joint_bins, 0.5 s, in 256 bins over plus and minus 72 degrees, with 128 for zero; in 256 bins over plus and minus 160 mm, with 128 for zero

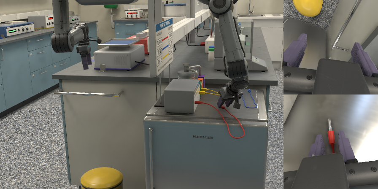R joints -39 56 -69 50 64 30 73, -21 -533 26, 63 28 -73, 41 -91 0, 32. L joints -23 -4 0 121 4 -94 89, 317 226 154, 8 -7 -99, 99 8 7, 94. Torso joints 670. Base. Camera -1777 -414 562, 95 15 -27, 14 -99 -3

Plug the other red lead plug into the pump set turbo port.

130 126 129 126 126 129 128 86 128 128 128 128 128 128 128 255 128 128 128 128
